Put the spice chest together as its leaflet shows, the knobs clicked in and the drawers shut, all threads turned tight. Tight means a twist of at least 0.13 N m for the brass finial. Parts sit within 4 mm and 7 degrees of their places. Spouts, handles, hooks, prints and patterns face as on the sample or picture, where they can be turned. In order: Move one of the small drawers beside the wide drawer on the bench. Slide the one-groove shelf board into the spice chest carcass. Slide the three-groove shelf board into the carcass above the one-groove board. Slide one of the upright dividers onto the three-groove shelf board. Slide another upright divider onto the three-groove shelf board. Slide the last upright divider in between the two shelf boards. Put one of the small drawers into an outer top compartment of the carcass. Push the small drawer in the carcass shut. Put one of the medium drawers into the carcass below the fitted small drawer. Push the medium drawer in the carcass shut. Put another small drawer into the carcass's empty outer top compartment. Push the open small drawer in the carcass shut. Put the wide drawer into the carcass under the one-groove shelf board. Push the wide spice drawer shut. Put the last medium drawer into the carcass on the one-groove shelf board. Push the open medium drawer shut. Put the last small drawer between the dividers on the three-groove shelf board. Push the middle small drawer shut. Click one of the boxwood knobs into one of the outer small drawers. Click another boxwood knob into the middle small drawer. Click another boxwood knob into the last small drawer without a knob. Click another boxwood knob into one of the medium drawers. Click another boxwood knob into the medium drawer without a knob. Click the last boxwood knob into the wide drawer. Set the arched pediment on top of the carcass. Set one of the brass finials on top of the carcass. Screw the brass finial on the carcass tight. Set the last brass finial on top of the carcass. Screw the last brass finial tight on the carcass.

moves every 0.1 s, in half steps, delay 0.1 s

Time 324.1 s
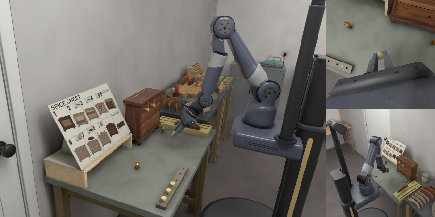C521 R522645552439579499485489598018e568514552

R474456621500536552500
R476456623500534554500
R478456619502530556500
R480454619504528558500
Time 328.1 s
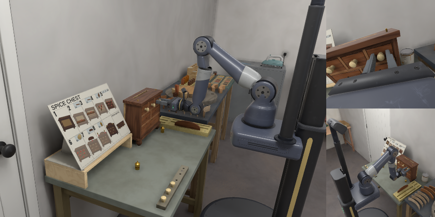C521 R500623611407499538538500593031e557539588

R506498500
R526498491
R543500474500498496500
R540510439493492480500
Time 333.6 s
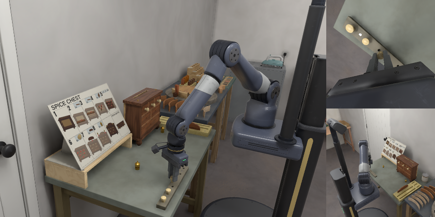C521 R519660475497600497441501581018e564535507

R476482599477534535500
R474480607481534541500
R472478613484532545500
R472476619488530548500
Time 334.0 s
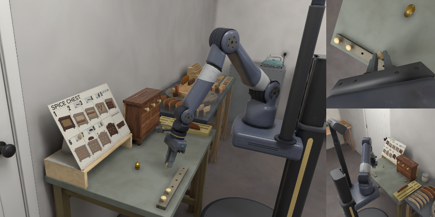C521 R514656495471595484462504593018e565525520

R470476625490530552500
R469474633492534552500
R471472629494540552500
R473472627498542554500
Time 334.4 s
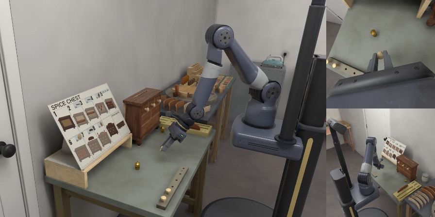C521 R508651518440579486481503598018e561523533

R475472627504542556500
R475470627508540558500
R476470625514538560500
R478472615516534557500
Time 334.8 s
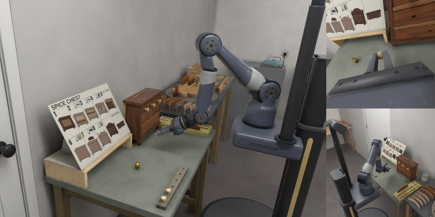C521 R501644550411544512514502599018e551534542

R478474603518530553500
R473478585516524545500
R472486555511514528500
R475494529504506512500
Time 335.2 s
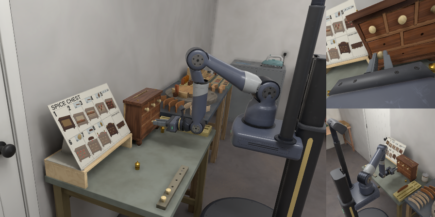C521 R496639572406505535535500594018e542551551

R484496511
R492498504
R496500502
hold
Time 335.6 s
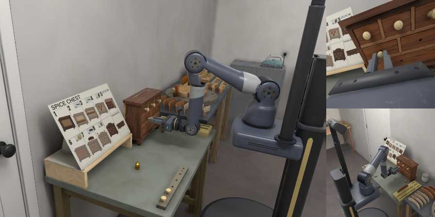C521 R492638576407500537537500593018e541554554

hold
hold
R496498502
R490500506500500502500
R490500506
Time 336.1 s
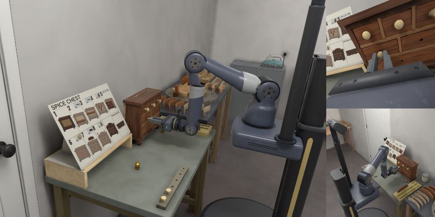C521 R491638576407500537537500593018e541554554

R490500506
R492498504
R490498504
R488498504
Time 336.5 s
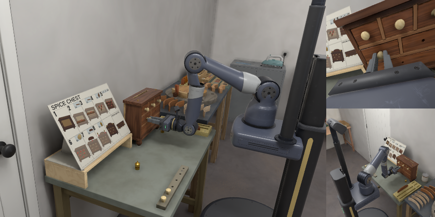C521 R489638577407499537537500593018e541554555

hold
hold
hold
R500500502500500500513
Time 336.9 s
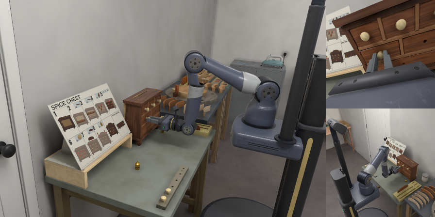C521 R488638577407499538538500593018e541554555

R498500502
hold
R506498500
R526498491
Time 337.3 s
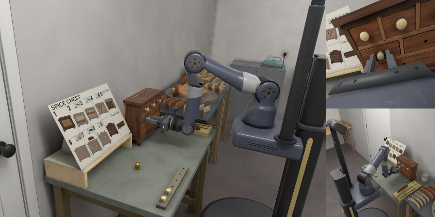C521 R487638577407499538538500593031e541554555

R543500476498498496500
R540506447491490480500
R531510417485480463500
R522514393482472453500
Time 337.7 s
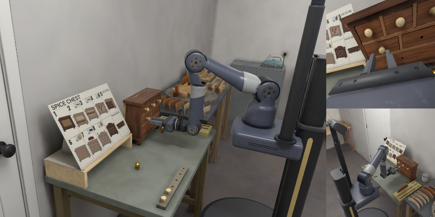C521 R493639574407503536536500593031e542551551

R520516381482468447503
R519516373484464445500
R521516369488462446500
R521516371494462450500
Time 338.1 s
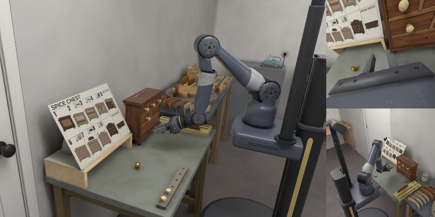C521 R498643546411545510513503599034e553532540

R521512371498462452500
R523510371500462452500
R525510371504464452500
R526510375506468452500
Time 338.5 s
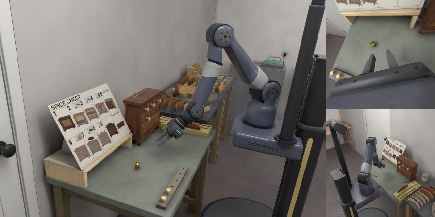C521 R502646521430571489489505599034e564521532

R526508375506470452500
R524508381510470456500
R524506377517468459503
R524506385521466463500
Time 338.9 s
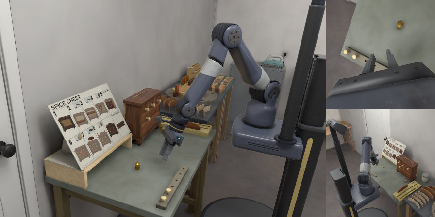C521 R509649491468593481465507594034e567522521

R524506391525464467500
R521514409523468473500
R517522429519476481500
R511526460512486490500
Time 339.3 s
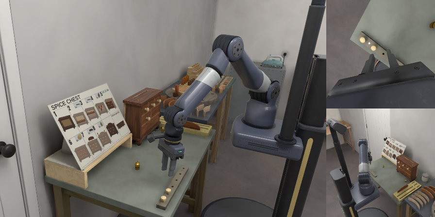C521 R513651467494600494444502583037e566533506

R503524486504494496500
R502516500
R502508502
R502504502
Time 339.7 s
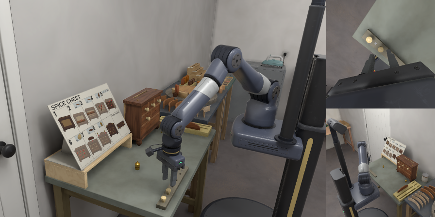C521 R515656461500600500439500579037e565540501

R500502500
hold
hold
hold
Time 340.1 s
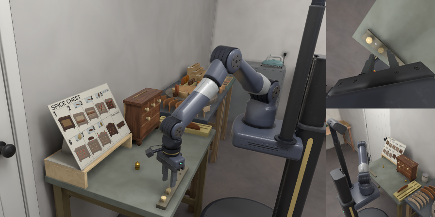C521 R515657461500600499439500579037e564541500

R502514502
R502530502500500500497
R502538502
R500536502
R500528502
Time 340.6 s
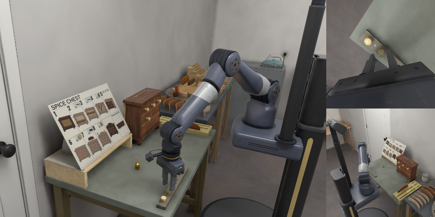C521 R515663461500600500439500579034e563545499

R500518502
R502510502
hold
R502498500
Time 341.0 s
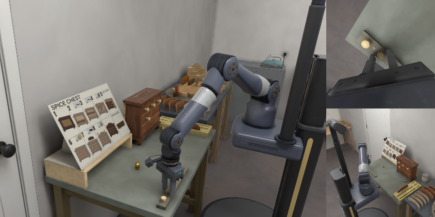C521 R515667461500600499439500579034e562548498

R502498500500500500475
hold
hold
hold
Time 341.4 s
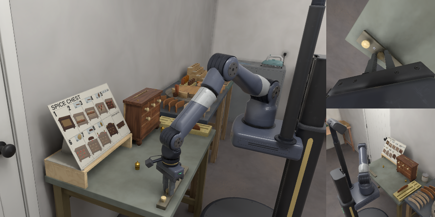C521 R515667461500600499439500579019e562548498

hold
hold
R500486502
R500472504500500502500
R500462512500502504500
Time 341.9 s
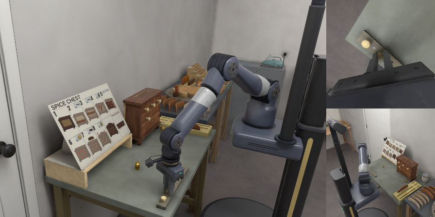C521 R515667461500600499439500579018e562547499

R501460526496504504500
R500468560492508512500
R497480592487514518500
R496486608485518525500
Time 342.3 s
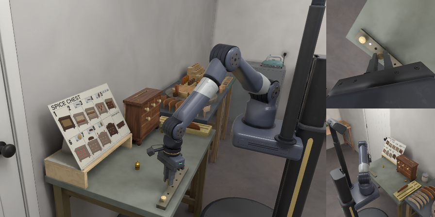C521 R514659468494600497442499581018e564538504

R496486616485520527500
R496484620485522529500
R496484614487522528500
R497488594491520524500
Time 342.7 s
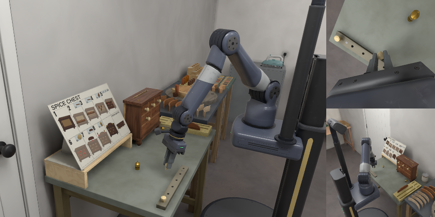C521 R513656493474596487454500589018e565525519

R497490572493516520500
R496490558493514516500
R496490564495514516500
R495486590495520524500
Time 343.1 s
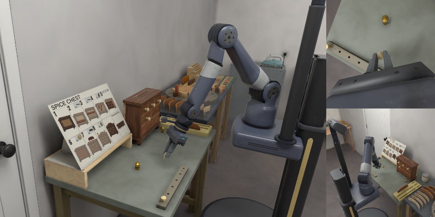C521 R512654510458589485466500594018e564522528

R494482618493528534500
R495480634493532538500
R495480636495532540500
R495478636498532542500
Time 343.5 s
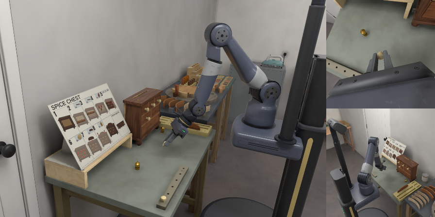C521 R511650534436576490485500599018e561522541

R495478640500532544500
R495478638504532544500
R497476638506534548500
R499472642508534554500
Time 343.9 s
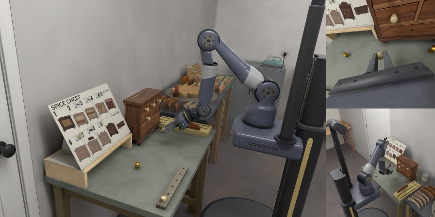C521 R509646563415553507508500600018e554530560

R499472642512532556500
R495474630516528553500
R490476610518522547500
R483484577513514534500
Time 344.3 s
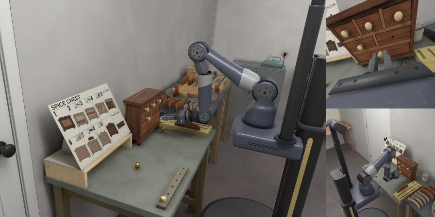C521 R509641590406521528529500596018e549548580

R475492539507506516500
R479496517
R490498504
R496498502
